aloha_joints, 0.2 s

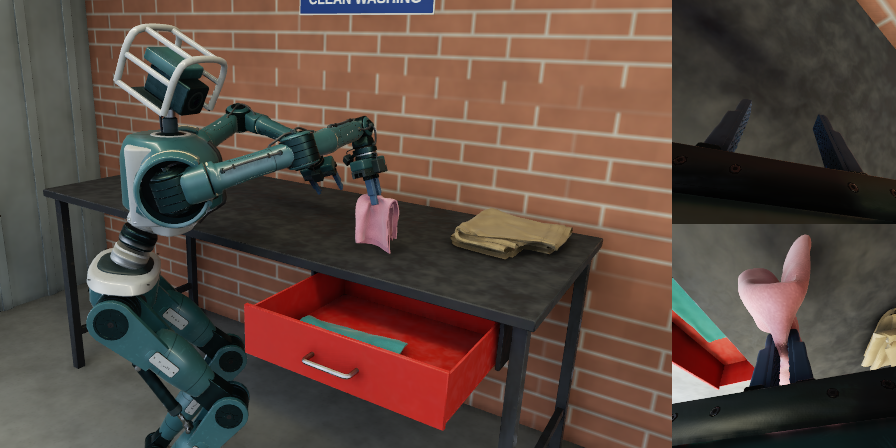R joints 107 -5 -99 48 90 -97 -81, 587 -9 957, 22 -25 -94, 75 66 -1, 10. L joints 120 57 -121 114 -116 82 -53, 513 344 911, 47 40 -79, 86 -42 30, 70. Torso joints 271. Base. Camera 172 -1599 1377, 18 94 -29, 98 -18 3
[2.090, 0.990, -2.114, 1.983, -2.023, 1.435, -0.926, 0.63, 1.860, -0.089, -1.736, 0.842, 1.578, -1.691, -1.408, 0.09, 0.271, 0.000, 0.000, 0.000]

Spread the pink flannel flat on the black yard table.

[2.090, 0.990, -2.113, 1.983, -2.023, 1.435, -0.926, 0.63, 1.861, -0.089, -1.736, 0.842, 1.578, -1.691, -1.407, 0.05, 0.271, 0.000, 0.000, 0.000]
